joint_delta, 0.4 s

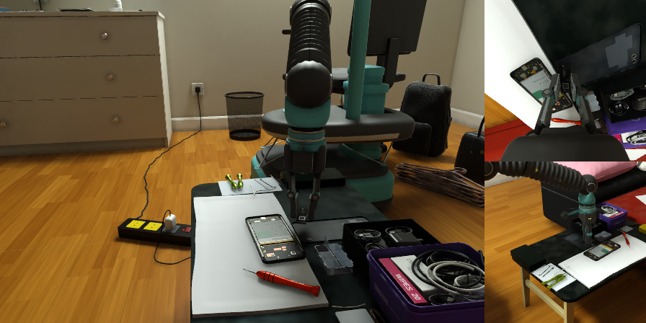R joints -73 66 50 0 65 5, 288 724 45, 0 0 -100, -92 39 0, 19. Torso joints 81. Camera 478 1311 350, -12 -94 -32, -99 13 -2

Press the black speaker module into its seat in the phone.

R524485525499490758498
